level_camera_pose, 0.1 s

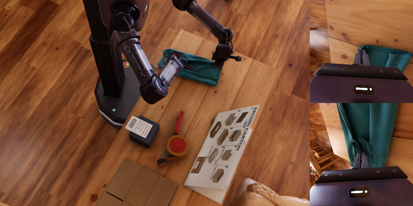R 131 1586 988, 19 83 52, -28 55 -79, 2. L 358 1598 981, 8 97 24, -32 25 -91, 4. Base. Camera 1624, 0 91 42, 100 0 0
R533897497519583552472555421002 L590899495508597524468525409004 B500500500

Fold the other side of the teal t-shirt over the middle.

R532897496519582554472557423005 L590899495508597524468525409005
